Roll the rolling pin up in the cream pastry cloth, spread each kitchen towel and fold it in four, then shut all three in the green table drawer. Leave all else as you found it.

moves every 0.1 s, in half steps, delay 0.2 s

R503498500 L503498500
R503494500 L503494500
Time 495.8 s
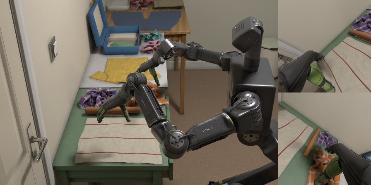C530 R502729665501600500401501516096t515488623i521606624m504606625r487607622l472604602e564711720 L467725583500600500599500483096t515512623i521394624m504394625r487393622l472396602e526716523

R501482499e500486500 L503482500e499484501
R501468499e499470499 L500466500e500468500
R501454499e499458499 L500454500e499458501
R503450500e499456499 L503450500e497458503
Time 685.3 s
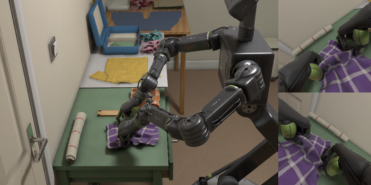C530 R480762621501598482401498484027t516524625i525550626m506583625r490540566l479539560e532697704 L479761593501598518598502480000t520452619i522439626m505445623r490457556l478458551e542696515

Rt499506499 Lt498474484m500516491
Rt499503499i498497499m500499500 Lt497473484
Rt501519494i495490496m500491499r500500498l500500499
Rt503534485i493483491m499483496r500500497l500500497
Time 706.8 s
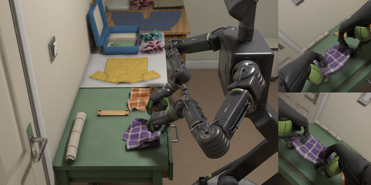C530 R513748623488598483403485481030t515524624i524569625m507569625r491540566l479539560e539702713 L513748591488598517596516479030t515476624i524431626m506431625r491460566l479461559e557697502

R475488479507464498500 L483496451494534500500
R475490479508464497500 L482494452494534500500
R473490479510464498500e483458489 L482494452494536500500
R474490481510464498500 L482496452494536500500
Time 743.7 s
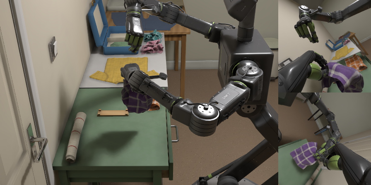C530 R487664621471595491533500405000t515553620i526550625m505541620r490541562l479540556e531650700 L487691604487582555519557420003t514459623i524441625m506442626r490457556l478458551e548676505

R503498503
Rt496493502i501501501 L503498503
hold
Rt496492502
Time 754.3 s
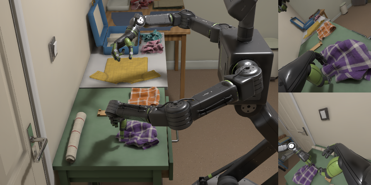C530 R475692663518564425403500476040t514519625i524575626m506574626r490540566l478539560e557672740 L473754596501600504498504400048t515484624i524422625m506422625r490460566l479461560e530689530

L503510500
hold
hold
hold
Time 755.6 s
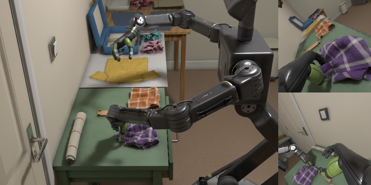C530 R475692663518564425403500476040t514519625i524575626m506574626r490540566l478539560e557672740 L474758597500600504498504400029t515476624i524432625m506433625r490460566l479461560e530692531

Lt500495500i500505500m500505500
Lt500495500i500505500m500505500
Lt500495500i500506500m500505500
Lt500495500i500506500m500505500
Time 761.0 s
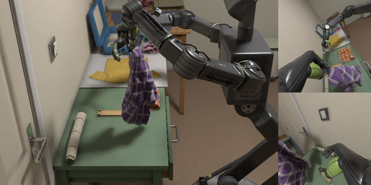C530 R475692663518564425403500476040t514519625i524575626m506574626r490540566l478539560e557672740 L488651609498600507526507404000t514462625i525452625m504451625r490457555l478458551e538638531

L519460512501494501500
L514472508
L510482504501498501500
L507490501
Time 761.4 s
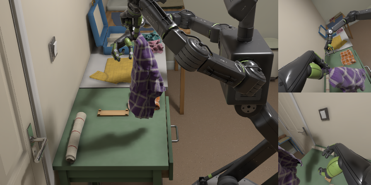C530 R475692663518564425403500476040t514519625i524575626m506574626r490540566l478539560e557672740 L492641612497600508531508405000t514462625i525452625m504451625r490457555l478458551e540632534

hold
L503498497
hold
hold
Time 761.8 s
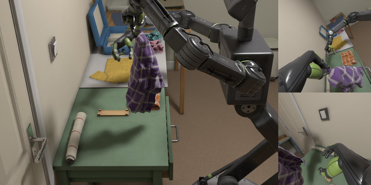C530 R475692663518564425403500476040t514519625i524575626m506574626r490540566l478539560e557672740 L492639613497600508531509405000t514462625i525452625m504451625r490457555l478458551e540631535

hold
hold
hold
hold
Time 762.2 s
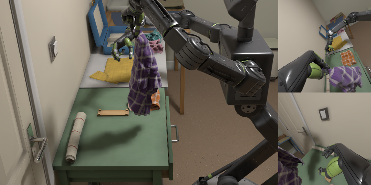C530 R475692663518564425403500476040t514519625i524575626m506574626r490540566l478539560e557672740 L492639613497600508531509405000t514462625i525452625m504451625r490457555l478458551e540631535

L503498497
hold
hold
hold
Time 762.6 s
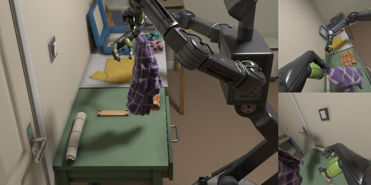C530 R475692663518564425403500476040t514519625i524575626m506574626r490540566l478539560e557672740 L492640613497600508531509405000t514462625i525452625m504451625r490457555l478458551e540631535

L503498497
hold
hold
hold
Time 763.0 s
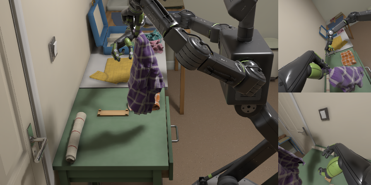C530 R475692663518564425403500476040t514519625i524575626m506574626r490540566l478539560e557672740 L492640613497600508531509405000t514462625i525452625m504451625r490457555l478458551e540631535

hold
hold
hold
hold
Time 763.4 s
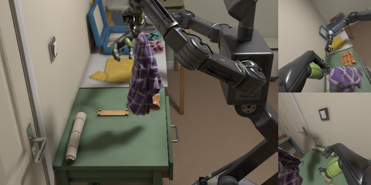C530 R475692663518564425403500476040t514519625i524575626m506574626r490540566l478539560e557672740 L492640613497600508531509405000t514462625i525452625m504451625r490457555l478458551e540631535

hold
hold
hold
hold
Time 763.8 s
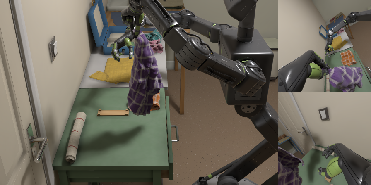C530 R475692663518564425403500476040t514519625i524575626m506574626r490540566l478539560e557672740 L492640613497600508531509405000t514462625i525452625m504451625r490457555l478458551e540631535

hold
hold
hold
hold
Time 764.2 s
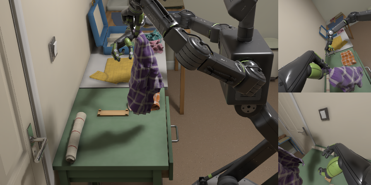C530 R475692663518564425403500476040t514519625i524575626m506574626r490540566l478539560e557672740 L492640613497600508531509405000t514462625i525452625m504451625r490457555l478458551e540631535

hold
hold
hold
hold
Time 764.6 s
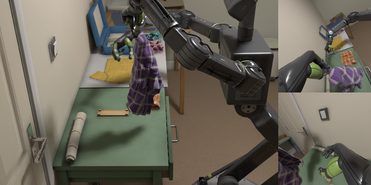C530 R475692663518564425403500476040t514519625i524575626m506574626r490540566l478539560e557672740 L492640613497600508531509405000t514462625i525452625m504451625r490457555l478458551e540631535

R507506487500504500500
R511518474500508500500
R516536457501514499500
R521550443503518500500
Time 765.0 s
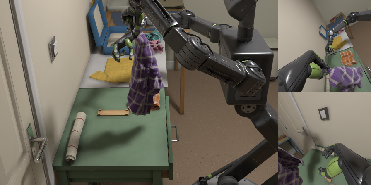C530 R476694661517564425402500478040t514519625i524575626m506574626r490540566l478539560e558672740 L492640613497600508531509405000t514462625i525452625m504451625r490457555l478458551e540631535

R524552437501518501500
R523546439499518501500e487480490
R523544441500518500500
R523544444500516500500e477508484
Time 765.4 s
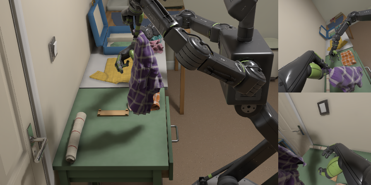C530 R480704650508565424400500490040t514519625i524575626m506574626r490540566l478539560e558672740 L492640613497600508531509405000t514462625i525452625m504451625r490457555l478458551e540631535

R521544449500516500500e477546484 Le499508504
R515534459500516500500
R511522469499512501500
R507512481
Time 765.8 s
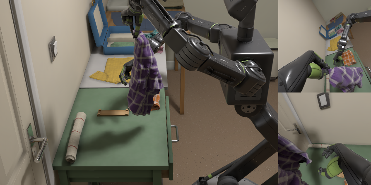C530 R484714638499565424400500502040t514519625i524575626m506574626r490540566l478539560e554673737 L492640612497600508531509405000t514462625i525452625m504451625r490457555l478458551e540631535

R503504494500502500500
hold
hold
hold
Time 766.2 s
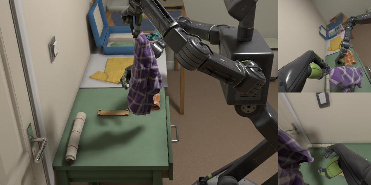C530 R485717635496564423400500506040t514519625i524575626m506574626r490540566l478539560e551679735 L492640613497600508531509405000t514462625i525452625m504451625r490457555l478458551e540631535

hold
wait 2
R503494494
R501488487
R501482476500496500500
